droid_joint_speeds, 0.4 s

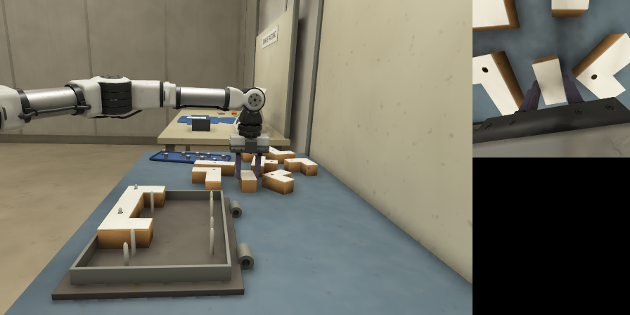R joints -58 95 97 50 82 89 -83, 811 372 39, -1 1 -100, 100 2 -1, 43. Torso joints 606. Base. Camera 699 -495 316, 8 96 -25, 100 -8 3

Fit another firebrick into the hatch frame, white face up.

[0.00, 0.09, -0.04, -0.02, -0.04, 0.08, 0.01, 0.70, 0.000, 0.000, 0.000, 0.000]
